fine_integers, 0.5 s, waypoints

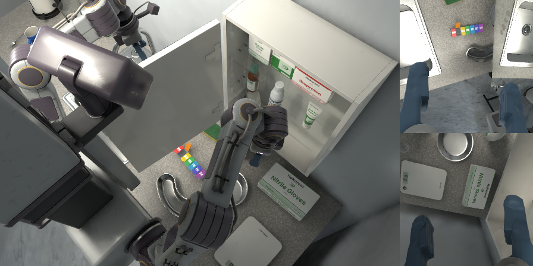R 400 -206 548, 4 14 -99, 86 49 10, 72. L 375 210 609, 8 -24 -97, -46 -87 17, 72. Base. Camera 123 -375 1303, 24 37 -90, 71 -69 -9
39975,-20639,54771,-15497,-26805,-2144,7200,37458,21039,60878,28425,-6789,1955,7200,0,0,0

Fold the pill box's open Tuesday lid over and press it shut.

39977,-20635,54766,-15498,-26801,-2143,7200,37460,21043,60885,28425,-6792,1960,7200,-6881,-69,-282
